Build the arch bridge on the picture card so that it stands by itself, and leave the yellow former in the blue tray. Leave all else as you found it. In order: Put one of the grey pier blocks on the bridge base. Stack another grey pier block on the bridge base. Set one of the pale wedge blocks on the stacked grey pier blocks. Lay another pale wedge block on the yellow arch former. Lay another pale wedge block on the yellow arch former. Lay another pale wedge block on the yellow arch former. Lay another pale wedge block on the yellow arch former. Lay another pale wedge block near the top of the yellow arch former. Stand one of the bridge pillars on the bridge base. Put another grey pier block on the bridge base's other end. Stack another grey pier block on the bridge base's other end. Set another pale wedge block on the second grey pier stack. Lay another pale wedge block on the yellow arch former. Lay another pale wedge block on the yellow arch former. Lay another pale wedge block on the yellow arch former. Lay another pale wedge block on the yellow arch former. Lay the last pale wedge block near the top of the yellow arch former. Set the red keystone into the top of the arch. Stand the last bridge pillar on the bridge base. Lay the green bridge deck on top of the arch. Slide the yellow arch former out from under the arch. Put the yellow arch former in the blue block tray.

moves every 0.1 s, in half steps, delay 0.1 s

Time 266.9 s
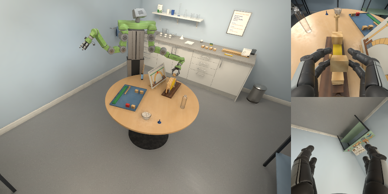C537 R313689737439571465514466407126t518426647i518574647m482574647r482426647e389708782 L621778761457558431414498552039t518528646i518473646m482471647r482528647e576715816

L509522513500494498500m500508499
hold
hold
hold
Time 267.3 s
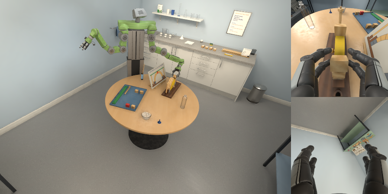C537 R314689738439571465514466407126t518426647i518574647m482574647r482426647e389708782 L623784764460557428412499547039t518528646i518473646m482471647r482528647e578718818

hold
Lm500509498
hold
L498500500
Lr500492498
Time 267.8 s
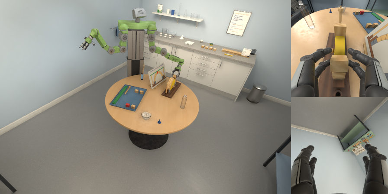C537 R313689737439571465514466407126t518426647i518574647m482574647r482426647e389708782 L623784764460557428412499547039t518528646i518473646m482471647r482528647e578718818

hold
Lm500509497
hold
L498506502498500500500
L498516502496500500500m500509498
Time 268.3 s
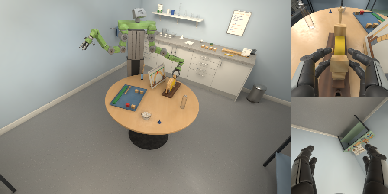C537 R313689737439571465514466407126t518426647i518574647m482574647r482426647e389708782 L623784763460557428412499547039t518528646i518473646m482472646r482528647e577718817

Re502500500 L498522504494500499500e502522502
L500524502494500499500
L498522502r500491497
L500516502
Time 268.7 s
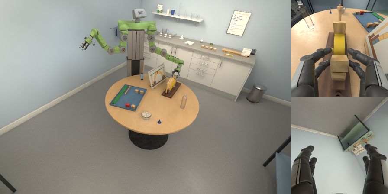C537 R313689737439571465514466407126t518426647i518574647m482574647r482426647e390708782 L622788763460555426412501548039t518528646i518473646m482472646r482529647e578722818

L500514502
L498512500
L498508500r500491498
hold
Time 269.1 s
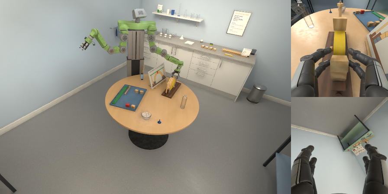C537 R313689737439571465514466407126t518426647i518574647m482574647r482426647e390708782 L622792763460554426412501548039t518528646i518473646m482472646r482528646e579723818

hold
hold
Lt500506500i500493500m500503499r500498499
Lt500507500m500501499r500499499
Lm500500499r500500499
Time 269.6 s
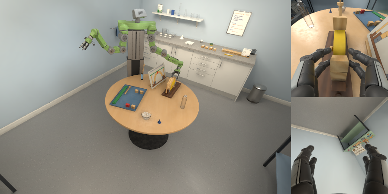C537 R313689737439571465514466407126t518426647i518574647m482574647r482426647e390708782 L622792763461554426412501548045t518531646i518470646m482471646r482529646e579723818

Lt500502500m500499500r500501500
Lm500498500r500501500
Lr500502500
Lm500497500r500503500
Lm500496501r500504501
hold
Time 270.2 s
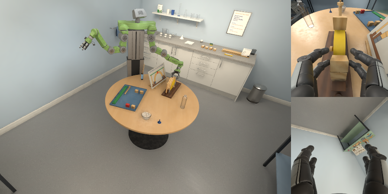C537 R313689737439571465514466407126t518426647i518574647m482574647r482426647e390708782 L622792763461554426412501548052t518534646i518466646m482468646r482532646e579723818

hold
L505484513e497502506
L510466521t500498500i500502500m500502500r500498500e495502510
L511448527496502500500t500495499i500507499m500508498r500492498e495498512
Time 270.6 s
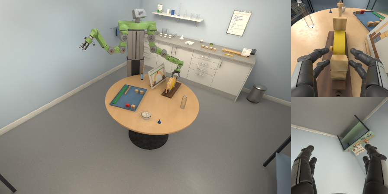C537 R314689737439571465514466407126t518426647i518574647m482574647r482426647e389708782 L623790765461555426412501547052t518534646i518466646m482466647r482534647e579723818

L506440523494508497500t500498500i500501500m500502500r500498500e499492508
L490444501491520493500e502490496
L471458473487530489500i500498501e502488484
L460466458485534486500
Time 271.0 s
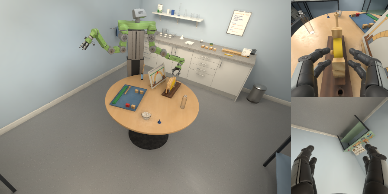C537 R313689738439571465514465407126t518426647i518574647m482574647r482426647e390708782 L622779766456553427417507555048t518532646i518468646m482469647r482531646e578722819

L458468455485534486500m500499500r500501500
L454472457485534486500
L452476457488534485500
L448480456488536485500
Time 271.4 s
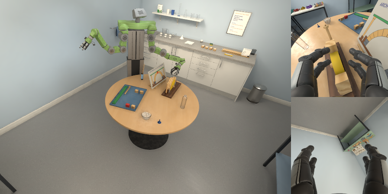C537 R313689737439571465514466407126t518426647i518574647m482574647r482426647e390708782 L613773757444552435435521573048t518532646i518468647m482468647r482532647e576720814

L446484456490536485500
L446490458492536483500
L444492458492534483500
L442498458492534485500
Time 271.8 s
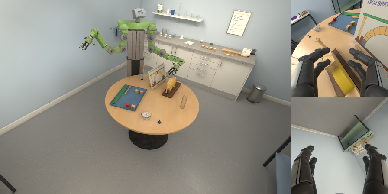C537 R313689737439571465514466407126t518426647i518574647m482574647r482426647e390708782 L602770747436556447459534585048t518532646i518468647m482468647r482532647e572719808

L440500457494536485500
L438504457494536485500
L438508457494536485500
L438512459494536485500
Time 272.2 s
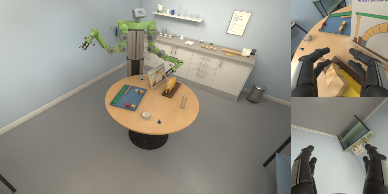C537 R313689737439571465514466407126t518426647i518574647m482574647r482426647e390708782 L589771738431561462487541590048t518532646i518468647m482468647r482532647e568719802

L438512461494534483500
L438514461494534483500
L438518463494534485500
L437518465494534485500
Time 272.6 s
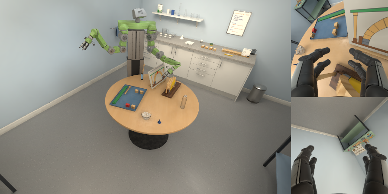C537 R313689737439571465514466407126t518426647i518574647m482574647r482426647e390708782 L575774730430568478515544588048t518532646i518468647m482468647r482532647e562721795

L437520467494534485500
L437520467492534485500
L437522467492534483500
L437524469492534483500
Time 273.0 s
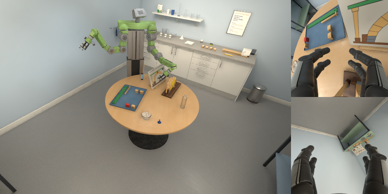C537 R313689737439571465514466407126t518426647i518574647m482574647r482426647e390708782 L562779722435575492542545579048t518532646i518468647m482468647r482532647e557723789

L437524471490534483500
L438526473488532483500
L438526475488532481500
L440526478488532481500
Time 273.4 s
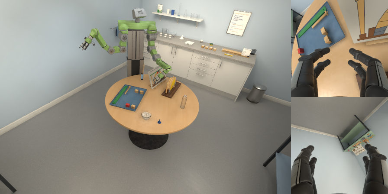C537 R313689737439571465514466407126t518426647i518574647m482574647r482426647e390708782 L549785716444583502566543562048t518532646i518468647m482468647r482532647e550726784

L440526478488532481500e463520488
L442526480488530481500
L442526482486530480500
L444526482486532480500
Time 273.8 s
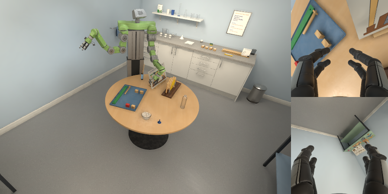C537 R313689737439571465514466407126t518426647i518574647m482574647r482426647e389708782 L536791711458591506584536541048t518532646i518468647m482468647r482532647e542730781

L443528484486532478500
L443526484486530478500
L443526486488530481500
L443528486488532481500
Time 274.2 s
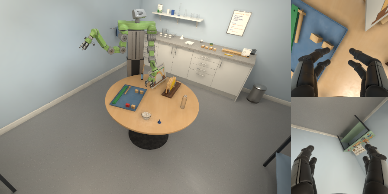C537 R313689737439571465514466407126t518426647i518574647m482574647r482426647e389708782 L524798707474596506595525517048t518532646i518468647m482468647r482532647e534733780

L443528486488532481500
L445528486488532481500
L445528486490532483500
L447526486492530485500
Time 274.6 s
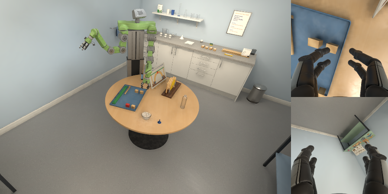C537 R313689737439571465514466407126t518426647i518574647m482574647r482426647e389708782 L512804703489599503599511492048t518532646i518468647m482468647r482532647e526734778

L451524487494528485500
L461520490495524489500
L473512493495516493500
L486504499496508498500
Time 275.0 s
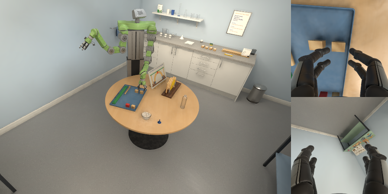C537 R313690737439571465514466407126t518426647i518574647m482574647r482426647e389708782 L503809700499600500596501472048t518532646i518468647m482468647r482532647e519733774

hold
hold
hold
hold
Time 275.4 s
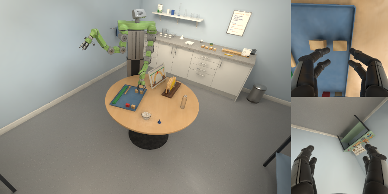C537 R313689737439571465514466407126t518426647i518574647m482574647r482426647e389708782 L502809699500600499596500470048t518532646i518468647m482468647r482532647e518733774

hold
L502500502
L504500502
hold
hold
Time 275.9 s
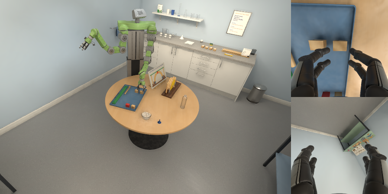C537 R313690737439571465514466407126t518426647i518574647m482574647r482426647e389708782 L502810699500600499596500471048t518532646i518468647m482468647r482532647e518733774

hold
L502516502
L504532502502500500500
L504532502
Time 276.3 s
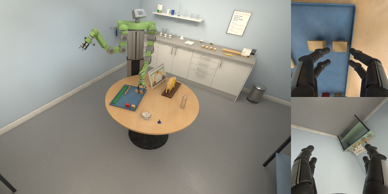C537 R313689738439571465514466407126t518426647i518574647m482574647r482426647e389708782 L502812700500600500596500470048t518532646i518468647m482468647r482532647e518733774

L504522500
L502520502
L502520502
L502518502
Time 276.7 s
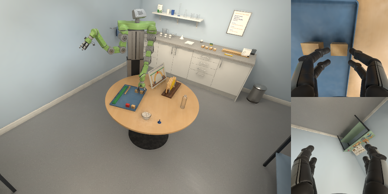C537 R313689737439571465514466407126t518426647i518574647m482574647r482426647e389708782 L502818699500600501596500471048t518532646i518468647m482468647r482532647e518732772

L502516502t500498500i500503500m500503500r500497500
L502510502t500495500i500505500m500505500r500495500
L502504502i500505500m500505500
Li500505499m500505499r500496499
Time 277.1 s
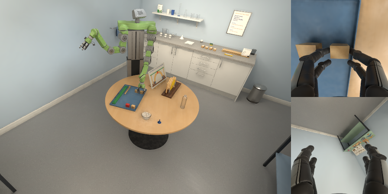C537 R313689737439571465514466407126t518426647i518574647m482574647r482426647e389708782 L502821699500600500596500471043t518529646i518470647m482471647r482530647e518732770

Lt500486496i500522493m500521493r500480494
Lt500475490i500537484m500535484r500465485
Lt500473489i500538483m500532485r500467485
L502496502t500476492i500533488m500514495r500485494
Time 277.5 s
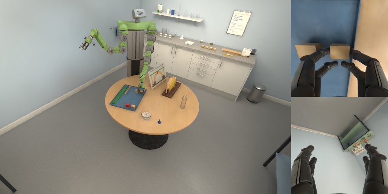C537 R313689737439571465514466407126t518426647i518574647m482574647r482426647e389708782 L502821699500600500596500471038t518527646i518473646m482495638r482506639e518732770

L502480502t500484496i500524493m500499503r500501502
L502460502t500488498i500517496m500493505r500506504
L504436500t500491498i500514497m500490504r500509504
L508420501t500493499i500511498m500489504r500510504
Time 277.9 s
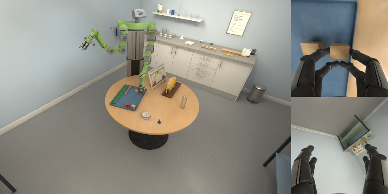C537 R313689737439571465514466407126t518426647i518574647m482574647r482426647e389708782 L503816699500600500596500471039t518528647i518472646m482491642r482509642e518733772

L519408496498500500500t500494499i500509499m500491503r500509503
L529402493498502500500t500495499i500508499m500493502r500508502
L537398490498502502500t500495499i500506499m500495501r500506501
L541396488498502502500t500496499m500496501r500505501e515482494
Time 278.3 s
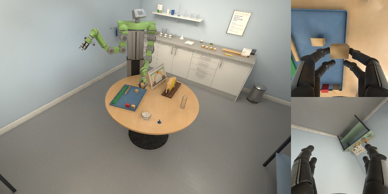C537 R313689738439571465514466407126t518426647i518574647m482574647r482426647e389708782 L507796698500600498595500470041t518528647i518471647m482481645r482520645e520732776

L544396487498502502500i500505499m500496501e515478490
L548396487496502502500t500497499e518476484
L559404490496502502500r500502500e524476486
L573416496494502503500i500504499
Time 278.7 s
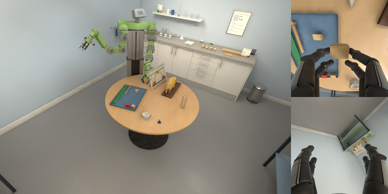C537 R313689737439571465514466407126t518426647i518574647m482574647r482426647e390708782 L516774695498600494595500468041t518528647i518471647m482477646r482523646e524728775

L588434501492502503500i500505499
L602454507490502503500t500495499i500508498m500502499r500498499
L610474510487504505500t500493499i500511498m500505499r500495499
L611490512487504505500m500506499r500494499
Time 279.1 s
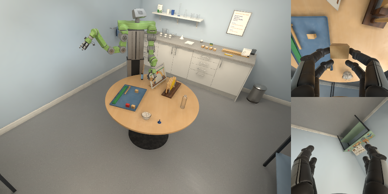C537 R313689737439571465514466407126t518426647i518574647m482574647r482426647e390708782 L535762695495599487594500467041t518528647i518471647m482477646r482524646e531726776

L613498512487504505500t500492498i500511498m500504499
L613498514487504505500t500494498i500508498m500500499r500499500
L613498516485504504500t500495499i500507499m500497501r500502501
L611500518485502504500t500496499i500506499m500496501r500504501
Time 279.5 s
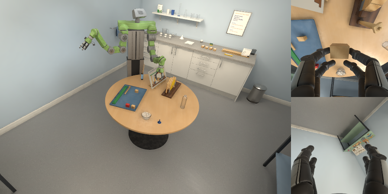C537 R313689737439571465514466407126t518426647i518574647m482574647r482426647e390708782 L559762698491597478593501464040t518528647i518471647m482481645r482519645e542728780

L610500526485502504500m500496501r500504501
L609498536485504504500t500496499i500505498
L601498551485504506500t500497499i500505499m500498500r500502500
L594500564485504506500r500502500
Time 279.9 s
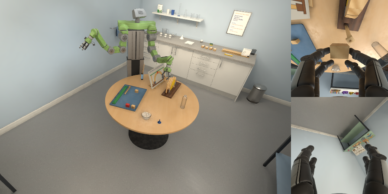C537 R313689737439571465514466407126t518426647i518574647m482574647r482426647e390708782 L582761703486594468592500461041t518528647i518471647m482477646r482523646e552730784

L585500575483504506500t500496499r500501500
L578500585483504506500t500493499i500510498m500504499r500496499
L571500588485504506500t500490498i500514497m500509498r500491498
L569500590485504506500
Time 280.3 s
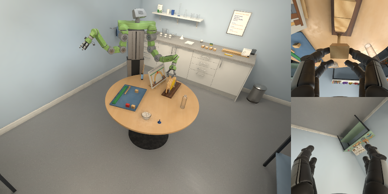C537 R313689738439571465514465407126t518426647i518574647m482574647r482426647e390708782 L599762719480588457591500458041t518528647i518471647m482478645r482522646e558732794

L569502590487504507500t500492498i500512497m500503499r500497499
L569508590487504509500t500494499i500509498m500498501r500502501
L563518591485506508500t500495499i500508498m500495501r500505501
L554530594485504506500t500496499i500507498m500495501r500505501
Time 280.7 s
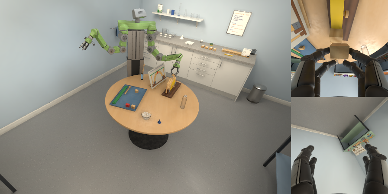C537 R313689737439571465514466407126t518426647i518574647m482574647r482426647e390708782 L613763738474582449589501455040t518528647i518471647m482483645r482518645e563733804

L537546586489504505500i500506499m500495501r500504501
L522558577491504505500t500496499i500505499r500503501
L512552558494502503500t500496499m500497501r500503501
L506538539496500502500t500497499i500505499
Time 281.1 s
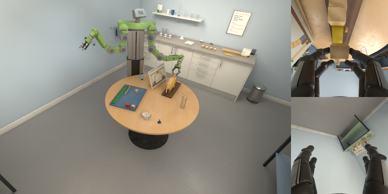C537 R313689738439571465514465407126t518426647i518574647m482574647r482426647e390708782 L620773755469576443588500452041t518528647i518471647m482477646r482523646e566735812

L502520520i500504499
L501506508500500500500m500499500r500501500
Lt500495499i500507499m500502500r500499500
L500498502t500493499i500510498m500505499r500495499
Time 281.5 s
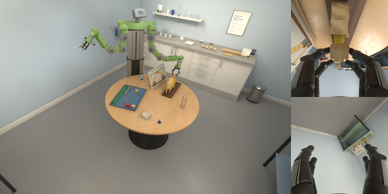C537 R313689737439571465514466407126t518426647i518574647m482574647r482426647e390708782 L621776759468575442588500452041t518528647i518471647m482476646r482524646e566736814

Lt500492498i500512497m500507498r500493498
Li500510498m500504499r500496499
L498498502t500494499i500508499m500499500r500500499
Lt500496499i500507499m500497501r500503501
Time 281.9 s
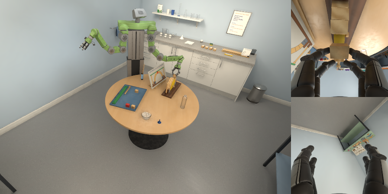C537 R313689737439571465514466407126t518426647i518574647m482574647r482426647e390708782 L621776759468575442588500452040t518528647i518471647m482482645r482519645e566736814

Li500506499m500496501r500504501
Lt500497499m500497501r500504501
Li500505499m500497501
hold
L500506504m500498500r500502500
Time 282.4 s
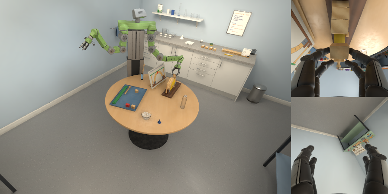C537 R313689737439571465514466407126t518426647i518574647m482574647r482426647e390708782 L620776759468575442588500452041t518528647i518471647m482478646r482523646e566737814

L500518504498500502500i500506499m500500499r500500501
L500526504496500504500t500495499i500507498m500501499r500499500
L500528504t500494499i500510498m500504499r500496499
L500526504498500502500t500493498m500504499r500495498
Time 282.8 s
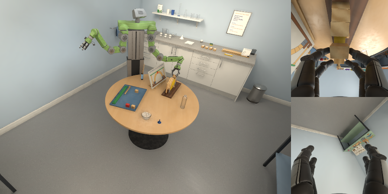C537 R313689737439571465514466407126t518426647i518574647m482574647r482426647e390708782 L620780759467574441588501452041t518528647i518471647m482477646r482524646e566737814

L500518502t500493499r500497499
L500514502t500494499i500508498m500501500r500499500
L500512502t500496499i500507499m500498501r500502501
L500510502i500506499m500497501r500503501
